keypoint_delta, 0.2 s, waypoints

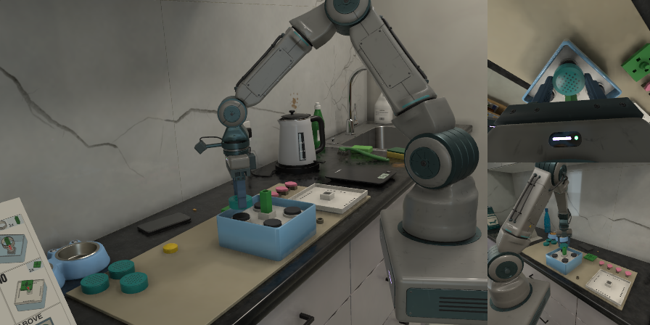R -36 376 1101, 1 100 0, -15 0 99, 59. Base. Camera 506, -2 25 97, 100 7 0

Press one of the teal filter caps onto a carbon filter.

R500500501497499510502500488 B500500500
